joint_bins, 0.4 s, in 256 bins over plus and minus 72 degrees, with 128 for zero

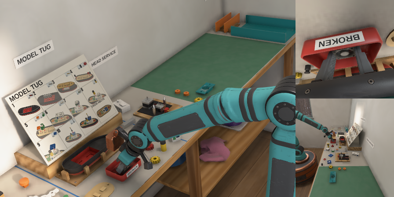R joints -31 -9 127 -4 28 7, 563 295 21, 48 25 -84, -47 88 0, 39. Camera -713 709 1051, 80 -35 -49, -46 -88 -12

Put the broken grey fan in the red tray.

128 128 128 128 128 128 125
